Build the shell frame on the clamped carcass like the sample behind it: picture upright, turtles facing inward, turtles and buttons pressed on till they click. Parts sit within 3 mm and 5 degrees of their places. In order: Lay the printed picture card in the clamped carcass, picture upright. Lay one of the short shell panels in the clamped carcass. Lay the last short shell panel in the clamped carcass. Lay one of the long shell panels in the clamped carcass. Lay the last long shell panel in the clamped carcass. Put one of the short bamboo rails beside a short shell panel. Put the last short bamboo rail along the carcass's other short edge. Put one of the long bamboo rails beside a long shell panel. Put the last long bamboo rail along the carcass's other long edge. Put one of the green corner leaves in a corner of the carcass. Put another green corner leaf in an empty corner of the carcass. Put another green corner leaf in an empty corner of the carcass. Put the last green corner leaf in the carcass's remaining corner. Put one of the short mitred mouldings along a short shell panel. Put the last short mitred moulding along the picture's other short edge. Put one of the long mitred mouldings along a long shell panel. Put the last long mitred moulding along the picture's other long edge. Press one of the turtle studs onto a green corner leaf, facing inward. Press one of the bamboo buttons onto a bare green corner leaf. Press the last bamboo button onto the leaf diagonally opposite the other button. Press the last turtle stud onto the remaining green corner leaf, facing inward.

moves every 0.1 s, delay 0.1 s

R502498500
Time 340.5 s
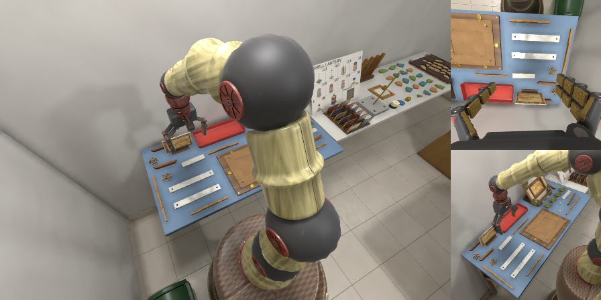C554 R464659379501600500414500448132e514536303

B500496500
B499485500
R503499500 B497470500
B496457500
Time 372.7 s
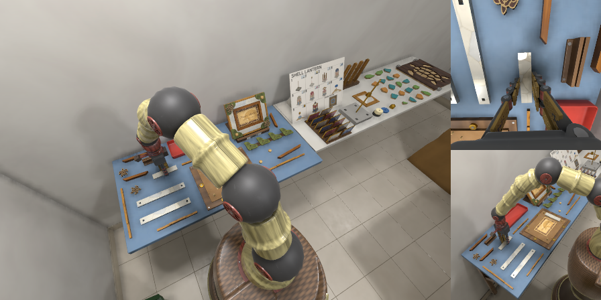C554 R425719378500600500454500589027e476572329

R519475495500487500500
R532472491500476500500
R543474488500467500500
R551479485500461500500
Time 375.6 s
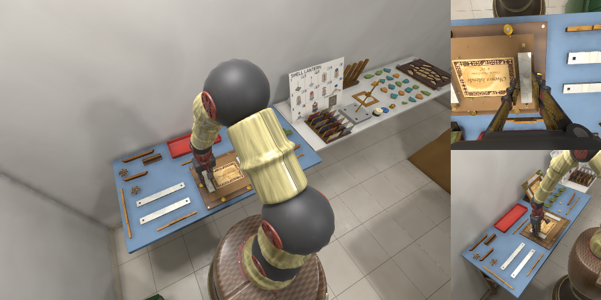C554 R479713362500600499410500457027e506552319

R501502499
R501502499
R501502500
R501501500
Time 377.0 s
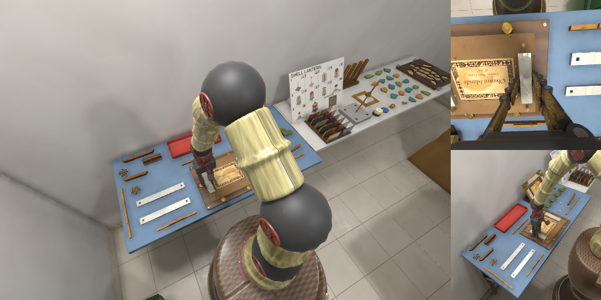C554 R479716362501600500410500457036e505554320

hold
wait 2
R501495499
R500492499500501500500
R495487495500506500500
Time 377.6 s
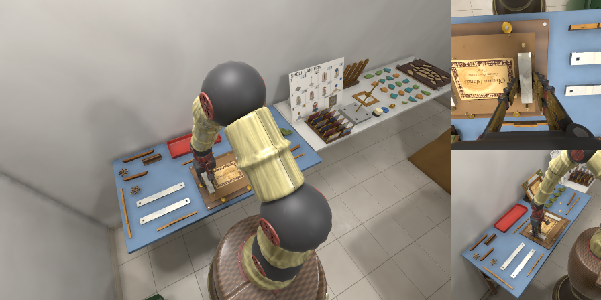C554 R479715362501600500410500457037e505553320

R487484489500514501506
R475482480500525501500
R465483472500534500500
R458486468500539500500
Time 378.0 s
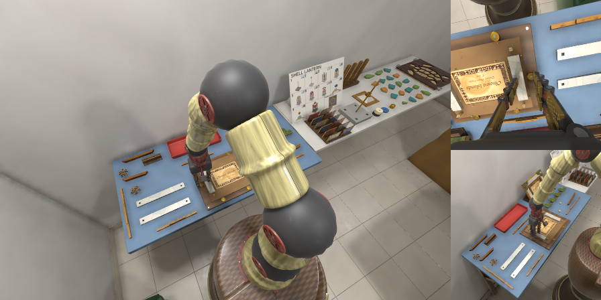C554 R473710358500600500403500475037e504550314

R456490467500542500500
R456494467499543501500
R457497466499544501500
R457499466499543501500
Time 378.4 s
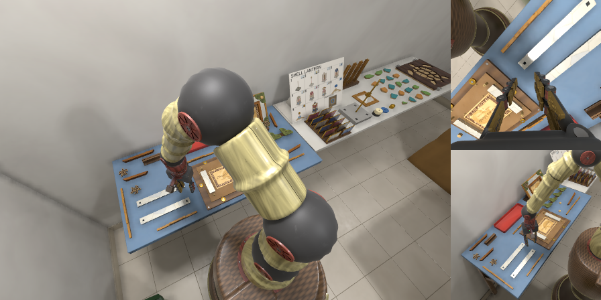C554 R456705345501600501406501533043e498548306

R457500467500542502500
R463504471500537502500
R471508476499530501500
R482512485499520501500
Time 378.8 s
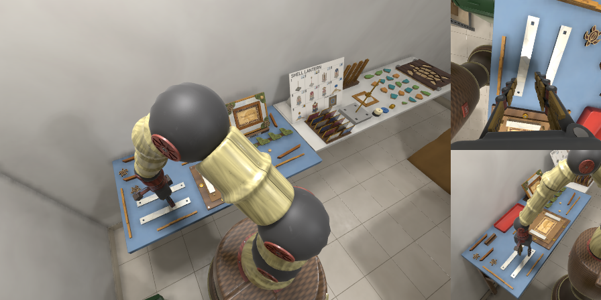C554 R438706332501600502440499580043e489550301

R490515493499510501500
R498513497499504501500
R501509499
hold
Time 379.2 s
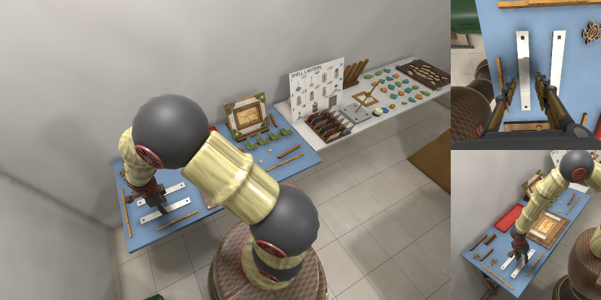C554 R433712328501600500456500590043e483554301

hold
hold
R502503498
R503508497
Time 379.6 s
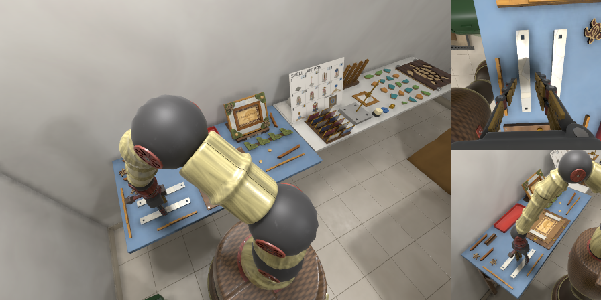C554 R433713328501600500457500590043e482555301

R502512498
R501512499
R502510500
R502506500
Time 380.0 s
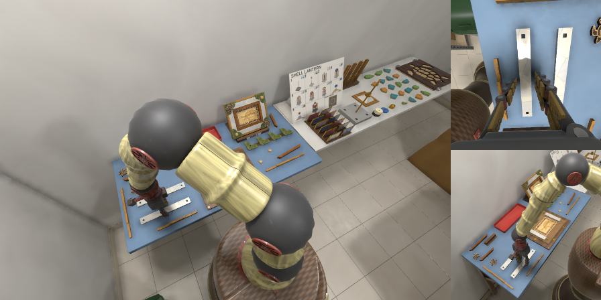C554 R433718327501600500456500590043e479558303

R501502500
hold
hold
R502498499500500500460
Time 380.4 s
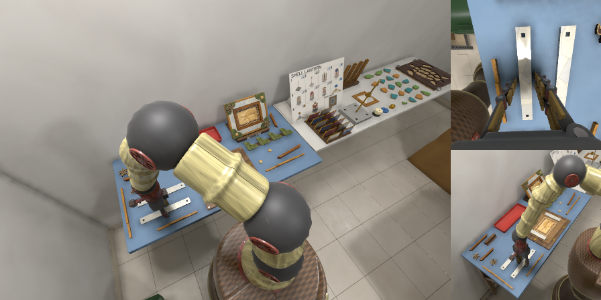C554 R433720327501600500456500590043e478559303

R502499500500500500460
R501499500500500501460
hold
R501498499500500500460
hold
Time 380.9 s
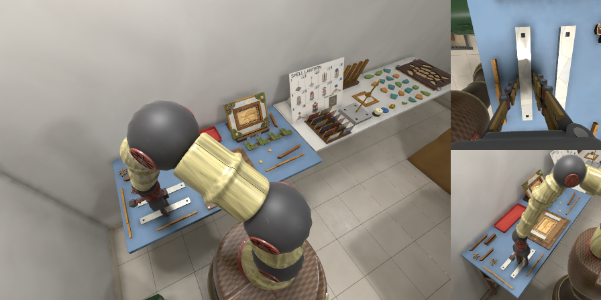C554 R433720328500600500456500590029e478559303

hold
hold
R502498500
hold
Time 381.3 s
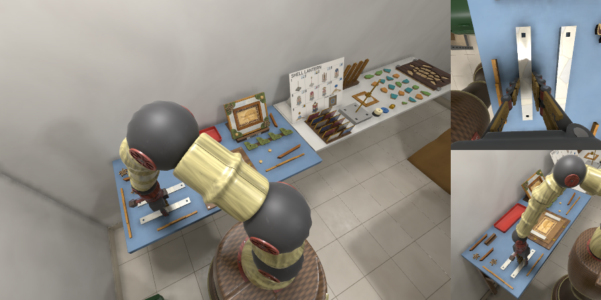C554 R433720327500600500456500590028e478559303

hold
hold
R501494500
R502488500
R510481503
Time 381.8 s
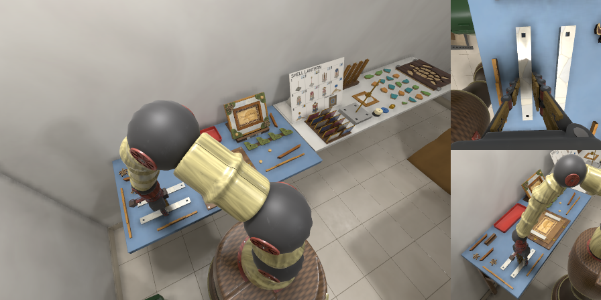C554 R434719327500600500456500590027e479559303

R522476507
R538473513
R551473517
R559479520
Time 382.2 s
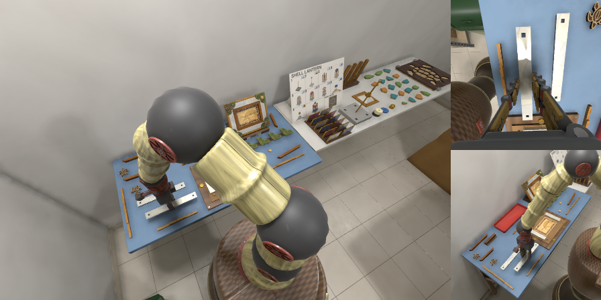C554 R444710331500600500456500590027e489552302

R562485522
R563493522
R563497522
R564499522
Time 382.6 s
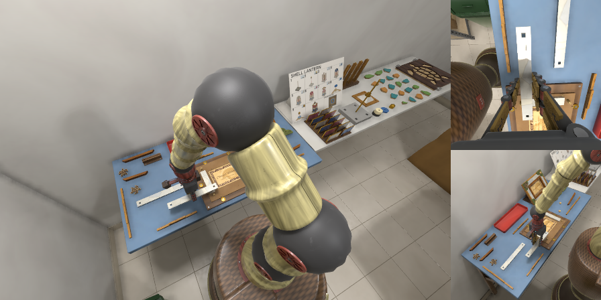C554 R469705340499600499456500590027e504545302

R564499522
R564499522
R562499522
R554501519
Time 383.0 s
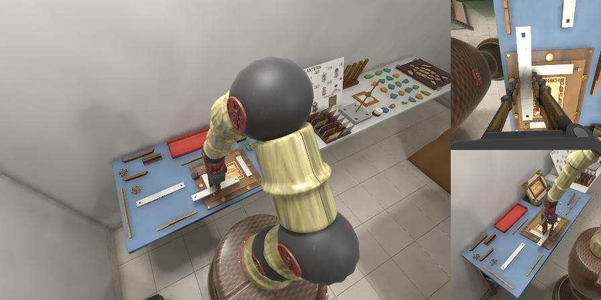C554 R494705349499600499457500590027e516543305

R544503515
R529505510
R515506505
R506505502
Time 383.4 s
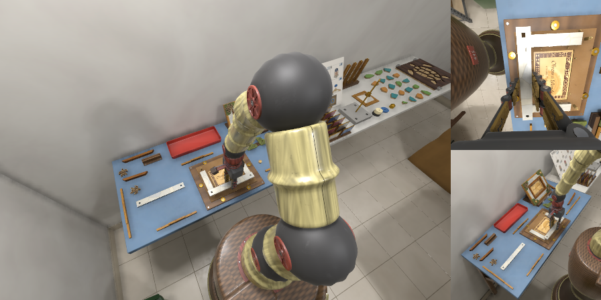C554 R509707354499600499457500590027e523544308

R502503500
hold
R500499499
hold
hold
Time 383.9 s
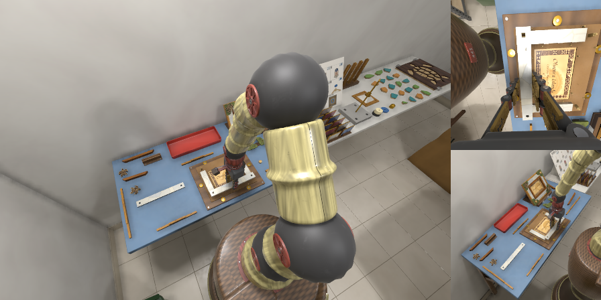C554 R510708354500600500456500590027e523545310

R501501500
R502504500
R503505500
R502504500
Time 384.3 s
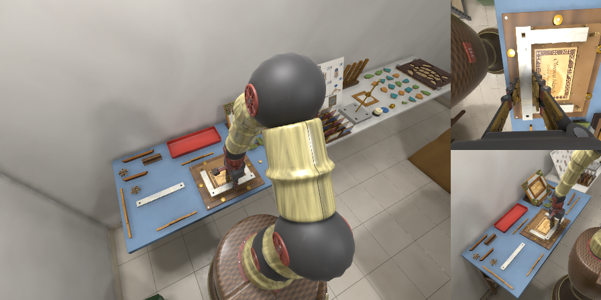C554 R510710355500600500456500590027e523546312

R501503500
R501503499
R501502499
R501502499
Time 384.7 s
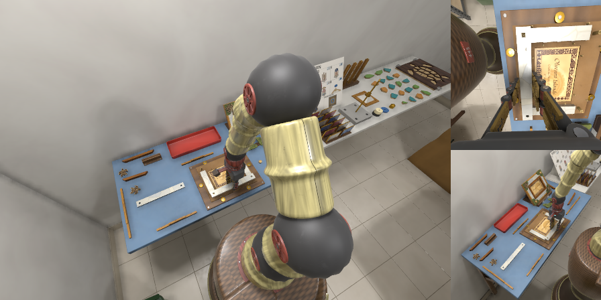C554 R510712355500600500456501590027e522547313

R501502499
R501503499
R501504499
R501504499
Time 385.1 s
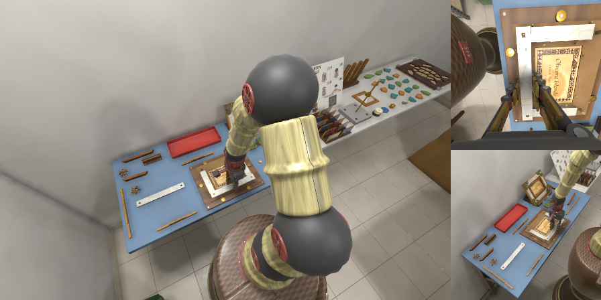C554 R511713355500600500456500590027e522548315

R500504499
R501504500
hold
hold
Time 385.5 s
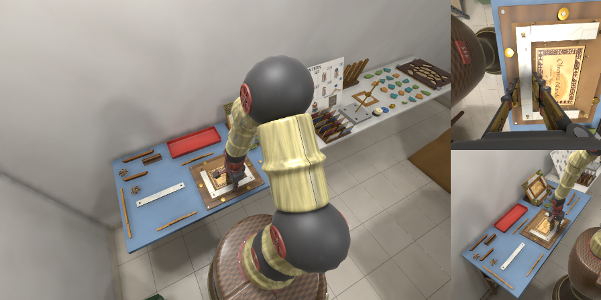C554 R511716355500600499456501590028e521549317

hold
R501499499500500500510
R501499499500500500509
hold
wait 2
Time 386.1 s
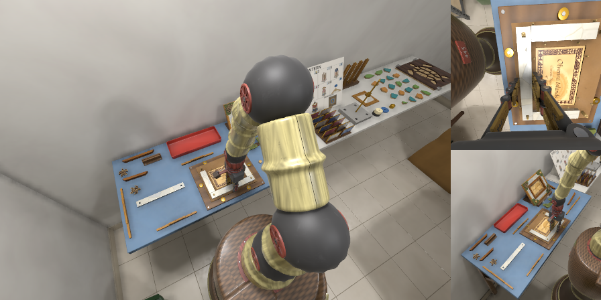C554 R511716355500600499456501590032e521549317

hold
hold
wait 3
R500496499
R499492499
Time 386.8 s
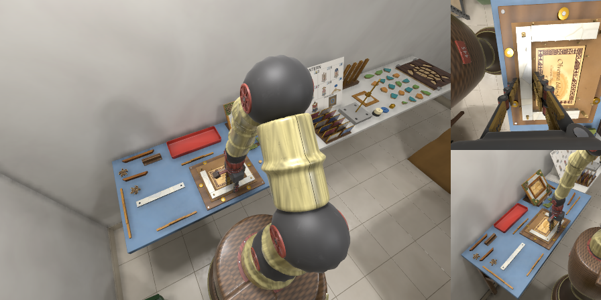C554 R511716355500600499456501590037e521549317

R492487499
R481484498501500500507
R465482496
R453482494
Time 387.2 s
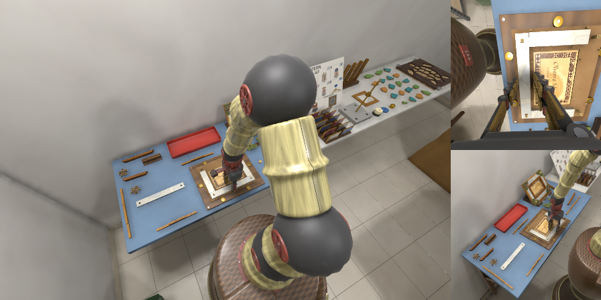C554 R507711354500600500456500590037e520547313

R445485494
R441490494499500501500
R440495494
R440497494
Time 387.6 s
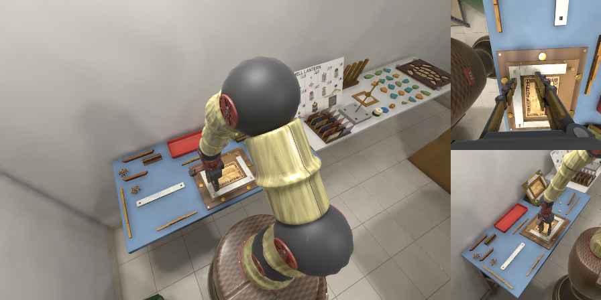C554 R485706353501600501456500590044e512545309

R441498493
R441498494
R441499494
R441499494
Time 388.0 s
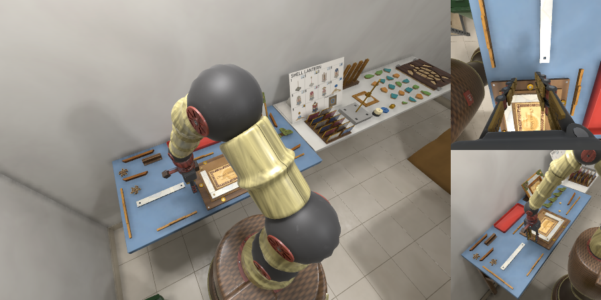C554 R461705350501600500456500590044e500548308

R442499494
R443499495
R450503495
R460508496
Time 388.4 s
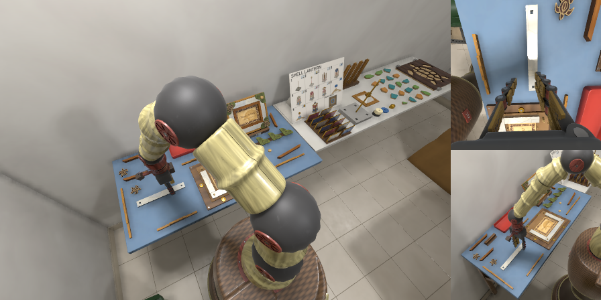C554 R437705348501600500456500590044e488553309

R475512498
R488514499
R497513499
R500509499
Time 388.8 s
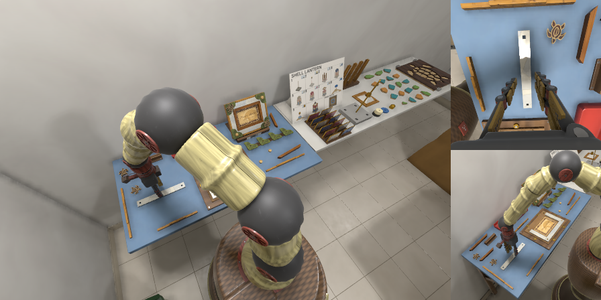C554 R425710347501600500456500590044e480559310

R501503500
hold
hold
hold
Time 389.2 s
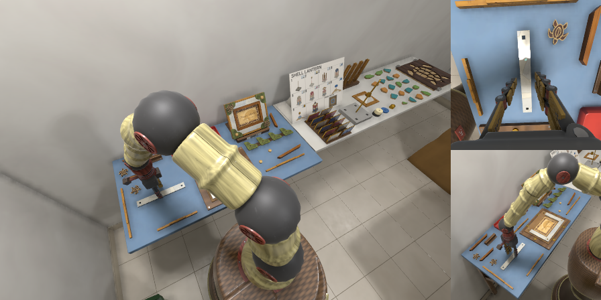C554 R424713347500600500456500590044e478560311

R502503500
R502507501500499500500
R502512501
R501513500
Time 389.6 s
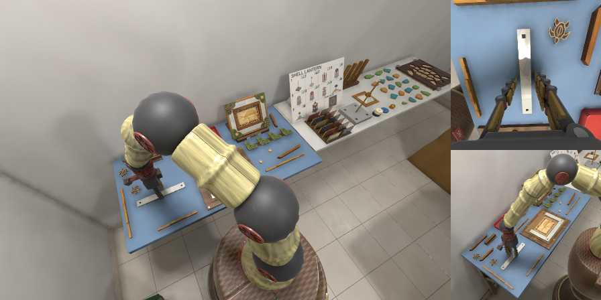C554 R425715348500600500456500590044e477562312

R502510499
R502506499
hold
hold
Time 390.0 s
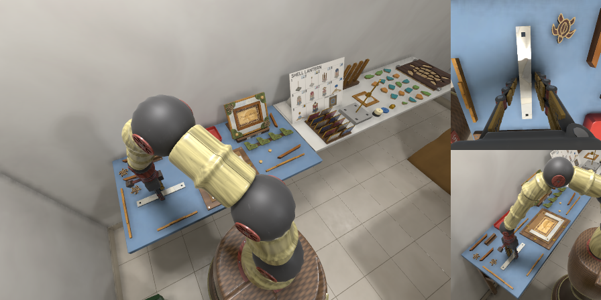C554 R425720347501600500456500590044e475564313

R501498500
R501498500500500500460
R501498500500500500460
R501498500500500500460
hold
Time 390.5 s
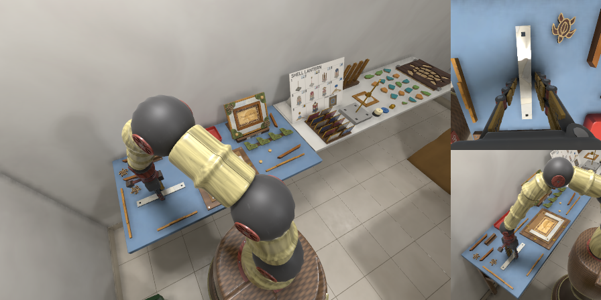C554 R425720347501600500456500590044e475565313

R501499500500500500460
R501499499500500501463
hold
hold
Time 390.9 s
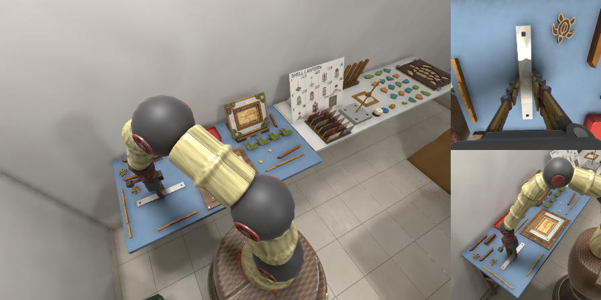C554 R425720347500600500456500590028e475565313

hold
hold
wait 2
R501494500
R503488501
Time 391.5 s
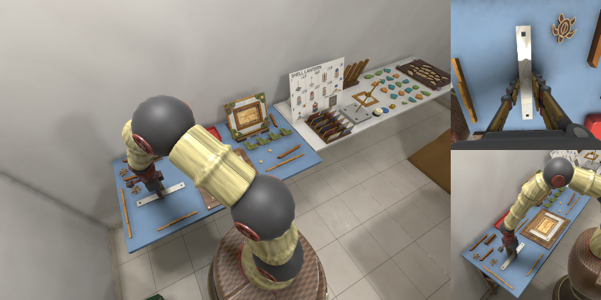C554 R425720347500600500456500590027e475565313

R510480505
R520475511
R534473520
R546474527
